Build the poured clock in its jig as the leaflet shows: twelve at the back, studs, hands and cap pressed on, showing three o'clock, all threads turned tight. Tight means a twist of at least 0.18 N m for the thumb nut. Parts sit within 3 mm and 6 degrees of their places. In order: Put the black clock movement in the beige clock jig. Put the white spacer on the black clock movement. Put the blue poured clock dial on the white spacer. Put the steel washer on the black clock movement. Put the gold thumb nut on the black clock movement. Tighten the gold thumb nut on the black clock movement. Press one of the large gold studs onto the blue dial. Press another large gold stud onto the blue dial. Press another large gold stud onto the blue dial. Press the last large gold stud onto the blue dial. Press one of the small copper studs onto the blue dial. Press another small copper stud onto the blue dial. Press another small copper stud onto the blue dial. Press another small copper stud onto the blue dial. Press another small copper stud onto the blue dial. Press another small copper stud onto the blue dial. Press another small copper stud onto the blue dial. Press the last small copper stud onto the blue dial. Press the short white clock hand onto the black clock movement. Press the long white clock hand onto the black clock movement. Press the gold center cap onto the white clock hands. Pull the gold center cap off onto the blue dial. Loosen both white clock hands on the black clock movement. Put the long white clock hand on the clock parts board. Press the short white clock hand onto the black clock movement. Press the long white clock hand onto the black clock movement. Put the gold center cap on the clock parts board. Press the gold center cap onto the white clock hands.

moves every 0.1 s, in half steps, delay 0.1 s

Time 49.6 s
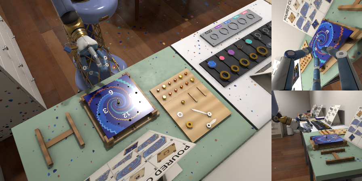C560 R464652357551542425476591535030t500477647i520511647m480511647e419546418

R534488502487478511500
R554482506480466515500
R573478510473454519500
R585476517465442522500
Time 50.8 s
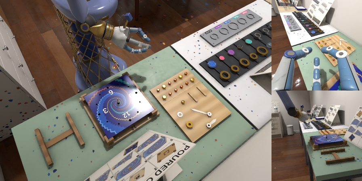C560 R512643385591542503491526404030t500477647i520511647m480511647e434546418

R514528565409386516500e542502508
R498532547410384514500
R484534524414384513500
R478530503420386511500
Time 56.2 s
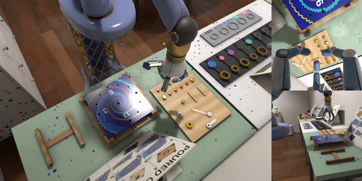C560 R532650339500600500540500592033t500473633i520512632m479512632e487546392

B535503500
B531502500
B527502500
B523502500
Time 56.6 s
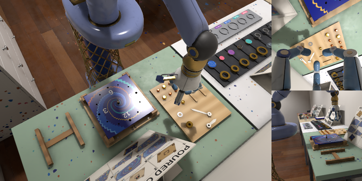C560 R542650327500600500540500592034t500474633i521513632m478512632e497546380

B517501500
B512501500
B506500500
hold
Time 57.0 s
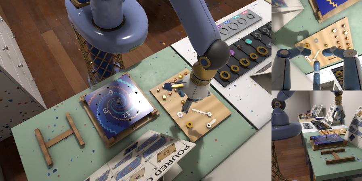C560 R547650321500600500540500592034t500474633i521513632m478512632e502546374

hold
hold
hold
hold
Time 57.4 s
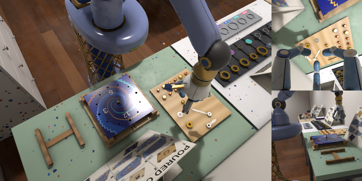C560 R547650320500600500540500592034t500474633i521513632m478512632e502546373

R500502500
R502522499
R504548499
R504580499
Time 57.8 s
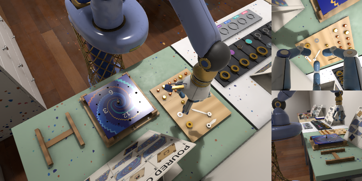C560 R547652320500600500540500592034t500475633i521513632m478512632e503547373

R502600499
R500590500
R500564500497500499500
R501532502
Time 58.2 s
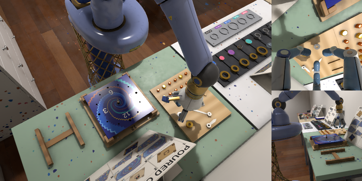C560 R548670320500600501540499592034t500475633i521513632m478513632e507556367

hold
R498500501
hold
hold
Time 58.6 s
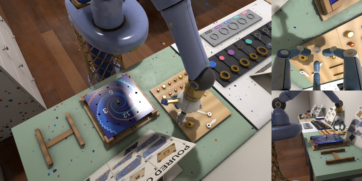C560 R548675320500600500540500592034t500475633i521513632m478513632e508558366

hold
R498514501
R499530503
R498534501
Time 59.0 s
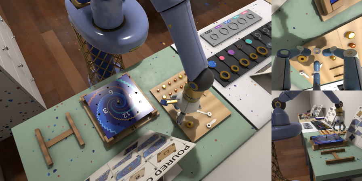C560 R547677320500600500540500592034t500475633i521513632m478513632e508558366

R498528501
R498516501
hold
hold
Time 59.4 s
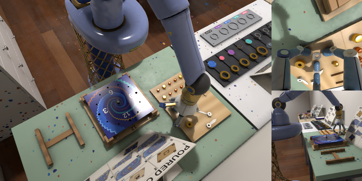C560 R547682320500600500540500592034t500475632i521513632m478513632e509562364

Rt500503500i498499500m502499500
Rt500505500i496498500m504498500
Rt500505500
Rt500504500i496498500m504498500
Rt500503500i496498500m504498500
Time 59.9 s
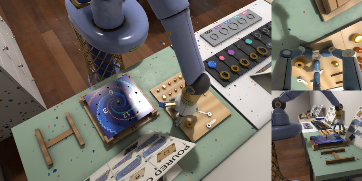C560 R547682320500600500540500592026t500480632i518511632m481511632e509562364

Rt500503500i496498500m504498500
Rt500503500i496498500m504498500
Rt500503500i497498500m504498500
Rt500499500i501500500m499500500
Rt500501499i498498498m502498498
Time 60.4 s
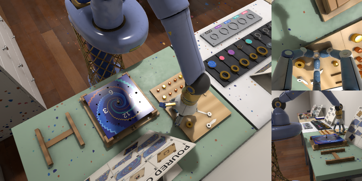C560 R547682320500600500540500592018t500483632i514509632m485509633e509562364

Rt500502498i496497497m504497497
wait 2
R498480501t500503498i495497498m505497497
R492458501
R468438506
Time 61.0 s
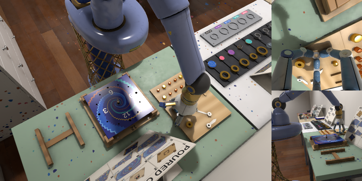C560 R547680320500600500540500592018t500482632i514508632m486508632e508561364

R440428511
R410438514
R390460516
R378478518e438452522
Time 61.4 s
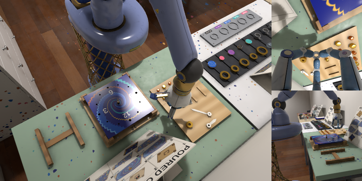C560 R535667322501600499540501592017t500482632i514508633m486508632e498548369

R374488521
R374496521
R376500520
R380500519
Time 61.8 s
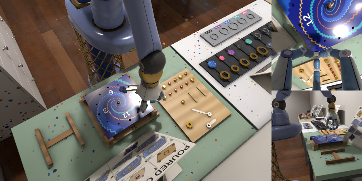C560 R508664327501600499540500592017t500482632i514508633m486508632e484538374

R392500517
R418500513i494498496
R444500509
R472500505
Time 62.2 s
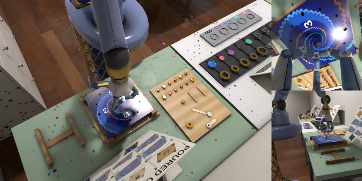C560 R487664330501600500540500592017t500482632i514508633m486508632e472535376

hold
hold
R500500500501500502500
hold
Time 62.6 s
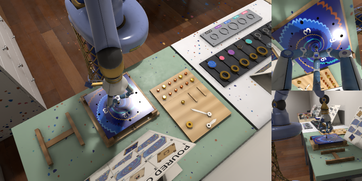C560 R482664331501600500540500592017t500482632i514508632m485508632e470534377

hold
hold
R501502502
R501506502
R501512502
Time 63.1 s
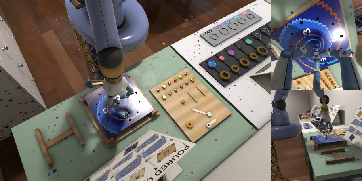C560 R482664331500600500540500592017t500482632i514508632m485508632e471534376

R500518500
R500520500
R500520500
R500520500
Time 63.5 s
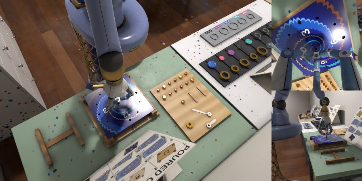C560 R482667331500600500540500592017t500482632i514508632m485508632e471536374

R500518500
R500516500
R500512500
hold
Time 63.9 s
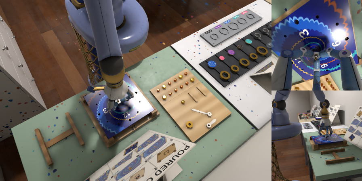C560 R482672331500600500540500592017t500482632i514508632m485508632e472539371

hold
hold
R500508500
R500514500t500502499i495499497m503497498
Rt500501500i498499499m501499499
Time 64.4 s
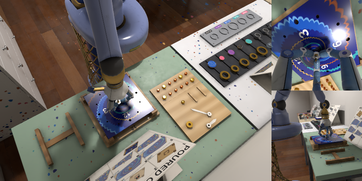C560 R482673331500600500540500592017t500482632i514508632m485508632e472540370

Rt500499500i501500500m500501500
Rt500498500i502501500m499501500
Rt500497500i503501500m498502500
Rt500494500i506504500m494503500
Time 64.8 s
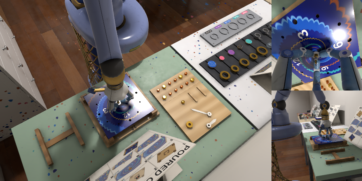C560 R482674331500600500540500592019t500482632i514508632m485509632e472540369

Ri506504500m494503500
Rt500496500
hold
Rm499501500
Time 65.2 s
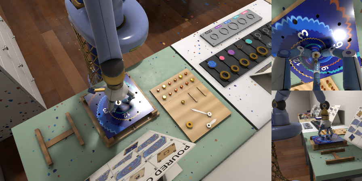C560 R482674331500600500540500592031t500476632i520512632m480512632e472540369

hold
hold
Ri501500500
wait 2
R498478501t500498500i502501500m498501500
R504454499
R529442493
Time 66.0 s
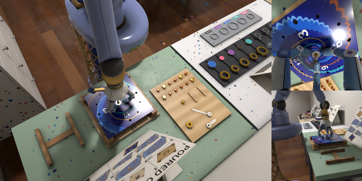C560 R482672331500600500540500592034t500475632i522512632m478513632e472539371

R560440483500498500500i501501500
R591458471500496500500
R615478466502494499500e555516489
R624492463e562528478
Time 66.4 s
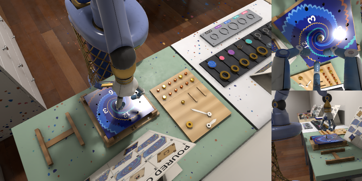C560 R493661328500600499539501592038t500473632i524514632m477513632e476535376

R626496462499496498500e561534474
R624500463499494498500
R624504463
R626512462497496499500
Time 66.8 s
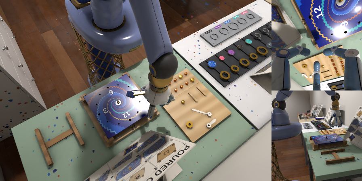C560 R521660319500600501535499594038t500473632i524514632m477513632e490542371

R623522463497494499500
R611540467
R593554470499496498500
R559556481
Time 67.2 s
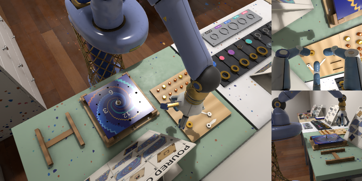C560 R547665311499600501532500595038t500473632i524514632m477513632e505558364

R527550492
R507528496497498499500
R499508498
hold
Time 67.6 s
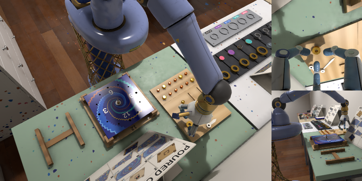C560 R556674309499600501531500595038t500473632i524514632m477513632e511569361

hold
R500500500
hold
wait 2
R500514500
